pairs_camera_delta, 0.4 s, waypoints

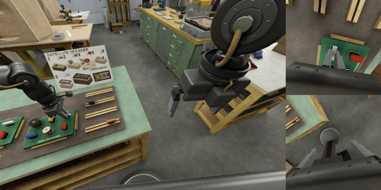R 136 42 287, 0 67 75, 100 -6 5, 110. L -445 115 607, -1 66 75, 34 71 -62, 11. Base. Camera 585, 0 -67 -75

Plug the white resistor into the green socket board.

R: position x=+0 y=+0 z=+0 | L: position x=-1 y=+1 z=+0 rotation rx=-0.5 ry=+0.4 rz=-0.3 grip=+17 | base forward=+0 left=+0 turn_left=+0.0
